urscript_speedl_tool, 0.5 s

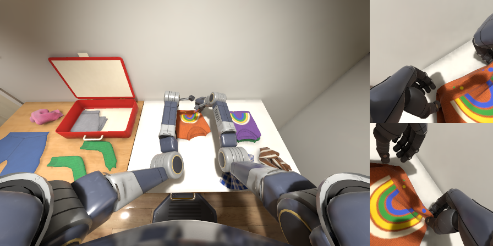R 98 641 560, 0 100 3, -47 -3 88, 0, tips 15 42 124, 16 60 126, 3 55 125, -13 50 122, -28 53 110. L -61 610 542, 0 100 0, 14 0 -99, 26, tips 15 -26 125, 21 -67 125, 4 -67 125, -13 -67 122, -28 -70 109. Base. Head 0 54. Camera 1430, 0 82 58, 100 0 0

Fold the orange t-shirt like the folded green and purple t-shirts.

speedl(in_tool([0.000, 0.000, 0.000, 0.00, 0.00, 0.00]), a=5) # right
rq_move(255) # right
set_thumb([0.000, 0.000, 0.000]) # right
set_index([0.000, 0.000, 0.000]) # right
set_middle([0.000, 0.000, 0.000]) # right
set_ring([0.000, 0.000, 0.000]) # right
set_little([0.000, 0.000, 0.000]) # right
speedl(in_tool([0.012, 0.004, 0.027, 0.00, 0.00, 0.04]), a=5) # left
rq_move(186) # left
set_thumb([0.000, 0.000, 0.000]) # left
set_index([0.000, 0.000, 0.000]) # left
set_middle([0.000, 0.000, 0.000]) # left
set_ring([0.000, 0.000, 0.000]) # left
set_little([0.000, 0.000, 0.000]) # left
set_base([0.000, 0.000, 0.000])
set_head([0.00, 0.00])
